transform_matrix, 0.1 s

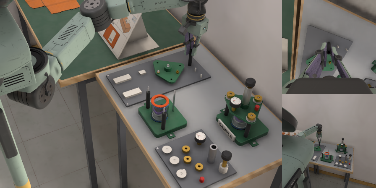R 847 19 75, 0 0 -100, 29 -96 0, 11. Base. Camera 64 -927 1005, 37 62 -69, 86 -50 1
matrix: 0.958 0.287 0.001 0.847 0.287 -0.958 0.000 0.019 0.001 0.000 -1.000 0.075; gripper: 0.011
base: 0.000 0.000 0.000

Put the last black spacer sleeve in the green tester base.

matrix: 0.957 0.289 0.000 0.848 0.289 -0.957 -0.001 0.019 0.000 0.001 -1.000 0.076; gripper: 0.009
